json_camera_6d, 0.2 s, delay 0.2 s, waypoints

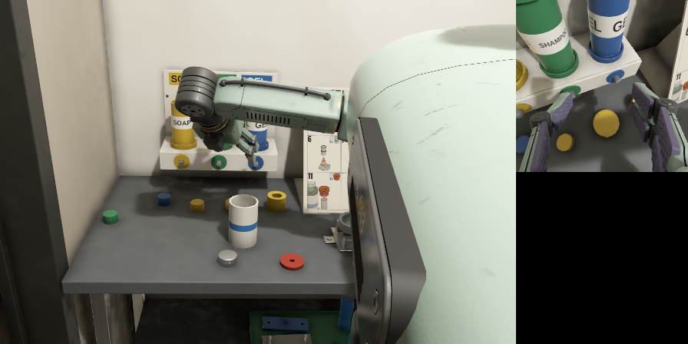R -52 -51 1002, 21 34 91, 94 17 -28, 74. Camera 518, 4 -91 -41
{"arm": {"position": [-0.052, -0.051, 1.002], "rotation": [0.250, -0.924, 0.289, 0.944, 0.168, -0.283], "gripper": 0.074}}

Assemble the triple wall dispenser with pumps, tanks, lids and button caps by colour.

{"arm": {"position": [-0.060, 0.015, 1.013], "rotation": [0.369, -0.905, 0.211, 0.857, 0.244, -0.455], "gripper": 0.074}}
